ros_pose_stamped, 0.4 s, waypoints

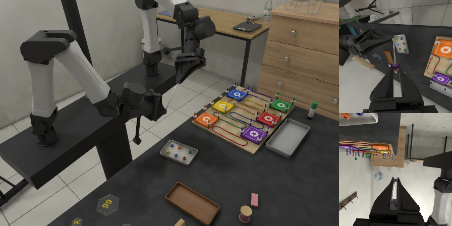R 337 33 129, 14 95 -29, -99 16 3, 8. L 355 118 235, 26 -59 -76, 14 81 -58, 13. Camera 825 -554 694, -49 63 -60, 81 59 -5
right_pose: {position: {x: 0.3367, y: 0.0328, z: 0.1294}, orientation: {x: -0.515, y: 0.617, z: 0.396, w: 0.445}}
right_gripper: {position: 0.0085}
left_pose: {position: {x: 0.3554, y: 0.1181, z: 0.2346}, orientation: {x: 0.025, y: 0.938, z: -0.311, w: 0.148}}
left_gripper: {position: 0.0133}

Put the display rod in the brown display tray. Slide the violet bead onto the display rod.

right_pose: {position: {x: 0.3372, y: 0.0324, z: 0.1292}, orientation: {x: -0.515, y: 0.617, z: 0.396, w: 0.445}}
right_gripper: {position: 0.0036}
left_pose: {position: {x: 0.3530, y: 0.1101, z: 0.2233}, orientation: {x: 0.025, y: 0.939, z: -0.311, w: 0.147}}
left_gripper: {position: 0.0119}
